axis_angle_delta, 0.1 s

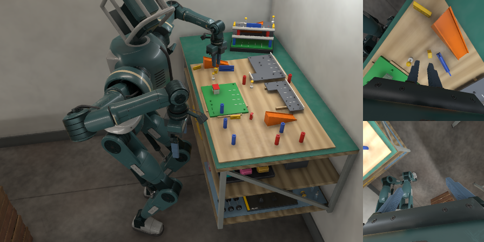R 287 -385 257, 0 0 -100, 0 -100 0, 110. L 301 409 86, 0 0 -100, 60 80 0, 22. Base. Camera 506 -1180 1071, -19 73 -66, 97 22 -4

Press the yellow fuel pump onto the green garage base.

right position: 0.0 0.0 0.0
left position: -0.5 1.9 -1.6; rotation: 0.00 0.00 1.00 11.9
base: 0.0 0.0 0.0
